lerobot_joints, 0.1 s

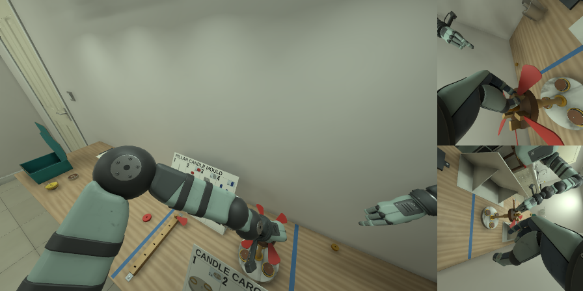R joints 159 54 2 78 39 -76 -172, 442 -437 321, 35 11 -93, -28 96 1, 33, tips 13 7 104, 13 71 105, 5 36 62, -9 34 55. L joints 126 -2 59 109 22 10 -68, 416 -144 231, 35 2 -94, -9 100 -2, 0, tips 12 -30 104, 14 -45 106, 6 -38 52, -8 -37 47. Torso joints 790. Base. Camera 143 4 747, 86 7 -51, 8 -100 0
{"right_j1.pos": 158.5, "right_j2.pos": 54.5, "right_j3.pos": 1.7, "right_j4.pos": 78.4, "right_j5.pos": 39.5, "right_j6.pos": -76.3, "right_j7.pos": -171.8, "right_grip.pos": 42, "right_thumb_x.pos": 12.6, "right_thumb_y.pos": 7.5, "right_thumb_z.pos": 104.5, "right_index_x.pos": 12.6, "right_index_y.pos": 70.9, "right_index_z.pos": 105.5, "right_middle_x.pos": 5.3, "right_middle_y.pos": 36.3, "right_middle_z.pos": 61.9, "right_ring_x.pos": -8.7, "right_ring_y.pos": 33.9, "right_ring_z.pos": 55.4, "left_j1.pos": 125.5, "left_j2.pos": -2.0, "left_j3.pos": 58.9, "left_j4.pos": 109.2, "left_j5.pos": 22.4, "left_j6.pos": 10.0, "left_j7.pos": -68.1, "left_grip.pos": 0, "left_thumb_x.pos": 12.0, "left_thumb_y.pos": -29.8, "left_thumb_z.pos": 103.9, "left_index_x.pos": 13.6, "left_index_y.pos": -45.2, "left_index_z.pos": 105.7, "left_middle_x.pos": 5.6, "left_middle_y.pos": -37.5, "left_middle_z.pos": 52.5, "left_ring_x.pos": -8.2, "left_ring_y.pos": -36.5, "left_ring_z.pos": 46.9, "t1.pos": 790.2, "forward.pos": 0.0, "left.pos": 0.0, "turn_left.pos": 0.0}

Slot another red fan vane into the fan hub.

{"right_j1.pos": 158.5, "right_j2.pos": 54.4, "right_j3.pos": 1.7, "right_j4.pos": 78.4, "right_j5.pos": 39.5, "right_j6.pos": -76.3, "right_j7.pos": -171.7, "right_grip.pos": 42, "right_thumb_x.pos": 12.7, "right_thumb_y.pos": 6.8, "right_thumb_z.pos": 104.5, "right_index_x.pos": 12.5, "right_index_y.pos": 71.4, "right_index_z.pos": 105.5, "right_middle_x.pos": 5.3, "right_middle_y.pos": 36.2, "right_middle_z.pos": 61.6, "right_ring_x.pos": -8.0, "right_ring_y.pos": 34.3, "right_ring_z.pos": 54.8, "left_j1.pos": 125.1, "left_j2.pos": -1.4, "left_j3.pos": 58.4, "left_j4.pos": 109.2, "left_j5.pos": 21.1, "left_j6.pos": 9.5, "left_j7.pos": -70.0, "left_grip.pos": 0, "left_thumb_x.pos": 13.5, "left_thumb_y.pos": -40.3, "left_thumb_z.pos": 100.6, "left_index_x.pos": 16.0, "left_index_y.pos": -33.3, "left_index_z.pos": 100.6, "left_middle_x.pos": 5.6, "left_middle_y.pos": -37.6, "left_middle_z.pos": 53.2, "left_ring_x.pos": -8.2, "left_ring_y.pos": -36.1, "left_ring_z.pos": 46.8, "t1.pos": 790.1, "forward.pos": 0.0, "left.pos": 0.0, "turn_left.pos": 0.0}
